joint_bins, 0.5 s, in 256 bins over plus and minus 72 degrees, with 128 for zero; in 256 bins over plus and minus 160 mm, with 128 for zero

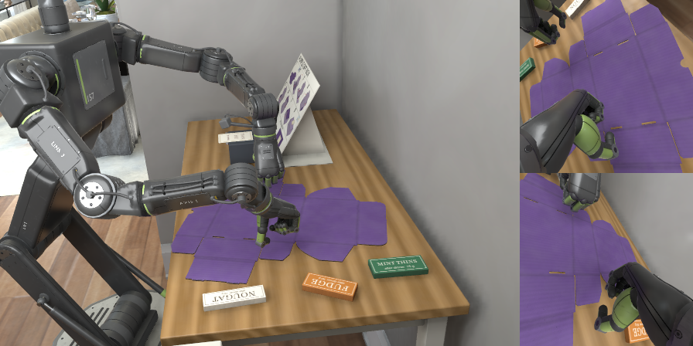R joints 45 24 -24 62 61 -74 -49, 599 -219 54, -1 -1 -100, 57 82 -1, 9, tips 16 18 107, 20 41 86, 6 44 74, -10 40 66, -22 39 60. L joints 74 13 -90 66 79 -74 -16, 514 44 62, -17 46 -87, -29 82 49, 10, tips 16 -18 107, 21 -42 64, 6 -43 74, -10 -40 66, -22 -39 60. Torso joints 460. Base. Camera 783 -1137 701, -20 87 -45, 98 19 -6

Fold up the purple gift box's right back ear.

125 123 128 112 128 140 115 18 128 128 128 128 125 118 128 128 128 128 128 128 128 128 128 117 121 126 111 123 138 120 25 128 128 128 128 128 128 128 128 128 128 128 128 128 128 128 128 128 128 128
